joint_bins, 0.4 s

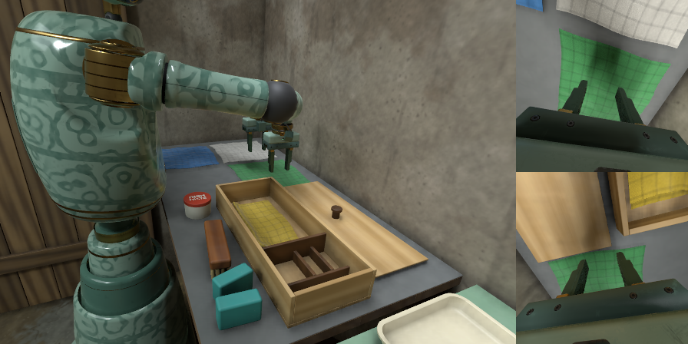R joints 88 13 -97 76 113 -96 3, 521 -43 890, -1 0 -100, -100 0 1, 50. L joints 67 29 -64 87 104 -120 1, 528 167 892, 1 -1 -100, 100 1 1, 50. Torso joints 327. Base. Camera 79 -863 1263, 37 84 -39, 92 -39 3

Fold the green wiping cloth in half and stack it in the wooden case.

117 103 130 89 120 134 112 115 119 130 135 109 112 142 97 115 128 128 128 128
